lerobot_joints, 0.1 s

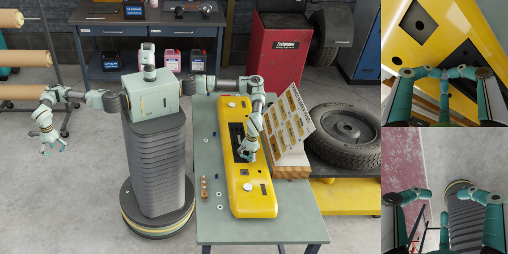R joints 99 137 -86 128 -135 128 -2, 61 -560 128, 0 0 -100, -61 79 0, 54, tips 0 -35 136, 30 17 136, -30 17 136. L joints 104 65 -114 103 -114 92 -118, 455 397 78, 0 0 -100, -60 -80 0, 12, tips 0 15 132, 12 -7 132, -11 -7 132. Torso joints 323. Base. Camera 1492 -407 1382, -70 31 -65, 39 92 2
{"right_j1.pos": 98.9, "right_j2.pos": 137.1, "right_j3.pos": -86.0, "right_j4.pos": 128.3, "right_j5.pos": -134.6, "right_j6.pos": 127.7, "right_j7.pos": -2.2, "right_grip.pos": 38, "right_thumb_x.pos": 0.0, "right_thumb_y.pos": -35.3, "right_thumb_z.pos": 136.2, "right_index_x.pos": 30.4, "right_index_y.pos": 17.2, "right_index_z.pos": 135.8, "right_middle_x.pos": -30.2, "right_middle_y.pos": 17.3, "right_middle_z.pos": 135.6, "left_j1.pos": 104.1, "left_j2.pos": 64.9, "left_j3.pos": -114.4, "left_j4.pos": 103.0, "left_j5.pos": -114.0, "left_j6.pos": 92.3, "left_j7.pos": -117.8, "left_grip.pos": 8, "left_thumb_x.pos": 0.0, "left_thumb_y.pos": 14.6, "left_thumb_z.pos": 131.9, "left_index_x.pos": 11.9, "left_index_y.pos": -7.3, "left_index_z.pos": 132.3, "left_middle_x.pos": -11.3, "left_middle_y.pos": -7.2, "left_middle_z.pos": 132.2, "t1.pos": 322.5, "forward.pos": 0.0, "left.pos": 0.0, "turn_left.pos": 0.0}

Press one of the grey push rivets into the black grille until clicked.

{"right_j1.pos": 98.9, "right_j2.pos": 137.1, "right_j3.pos": -86.0, "right_j4.pos": 128.3, "right_j5.pos": -134.6, "right_j6.pos": 127.7, "right_j7.pos": -2.2, "right_grip.pos": 38, "right_thumb_x.pos": 0.0, "right_thumb_y.pos": -36.0, "right_thumb_z.pos": 136.2, "right_index_x.pos": 30.4, "right_index_y.pos": 16.7, "right_index_z.pos": 136.0, "right_middle_x.pos": -30.6, "right_middle_y.pos": 16.8, "right_middle_z.pos": 135.7, "left_j1.pos": 103.6, "left_j2.pos": 64.9, "left_j3.pos": -114.4, "left_j4.pos": 102.9, "left_j5.pos": -114.1, "left_j6.pos": 91.7, "left_j7.pos": -117.6, "left_grip.pos": 6, "left_thumb_x.pos": 0.0, "left_thumb_y.pos": -4.8, "left_thumb_z.pos": 116.0, "left_index_x.pos": -15.0, "left_index_y.pos": 6.9, "left_index_z.pos": 103.3, "left_middle_x.pos": 14.4, "left_middle_y.pos": 8.0, "left_middle_z.pos": 104.2, "t1.pos": 322.5, "forward.pos": 0.0, "left.pos": 0.0, "turn_left.pos": 0.0}
